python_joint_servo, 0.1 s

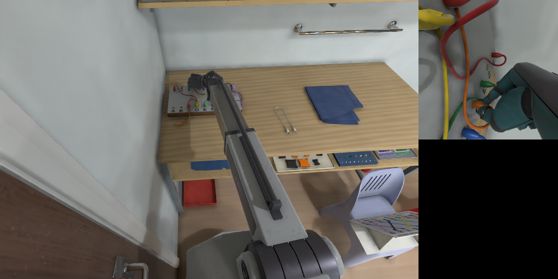R joints -6 83 275 40 -37 -109, 945 162 885, 69 -15 -71, 22 97 1, 0, tips 16 45 122, 17 62 122, 6 37 82, -8 28 65, -17 31 56. Torso joints 635. Base. Head -5 53. Camera 27 165 1606, 60 -5 -80, -8 -100 0
arm.servo_j([-0.108, 1.441, 0.275, 0.696, -0.649, -1.898])
arm.gripper.move(0.000)
arm.move_thumb(0.016, 0.045, 0.122)
arm.move_index(0.017, 0.062, 0.122)
arm.move_middle(0.006, 0.037, 0.082)
arm.move_ring(-0.008, 0.028, 0.065)
arm.move_little(-0.017, 0.031, 0.056)
torso.move(0.635)
base.move(0.000, 0.000, 0.000)
head.move(-0.081, 0.929)

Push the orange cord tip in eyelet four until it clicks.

arm.servo_j([-0.107, 1.436, 0.276, 0.694, -0.650, -1.898])
arm.move_thumb(0.019, 0.072, 0.107)
arm.move_index(0.020, 0.036, 0.112)
arm.move_middle(0.006, 0.036, 0.078)
arm.move_ring(-0.008, 0.029, 0.063)
arm.move_little(-0.016, 0.031, 0.058)
